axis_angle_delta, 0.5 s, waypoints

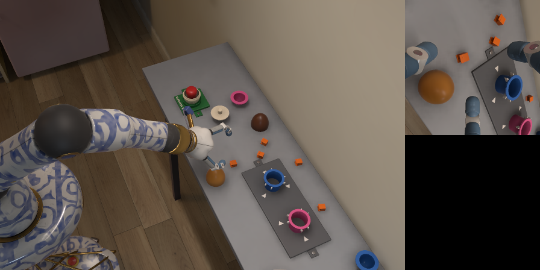R 621 94 113, 61 28 -74, 69 -64 33, 79, tips 0 -48 146, 41 24 147, -41 24 147. Base. Camera 410 -612 1181, 14 57 -81, 97 -23 0

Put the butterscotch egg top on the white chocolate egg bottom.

position: 1.0 -2.1 -1.6; rotation: 0.47 -0.87 0.13 8.0; gripper: 8.0; thumb: 0.0 0.0 0.0; index: 0.0 0.0 0.0; middle: 0.0 0.0 0.0
base: 0.0 0.0 0.0
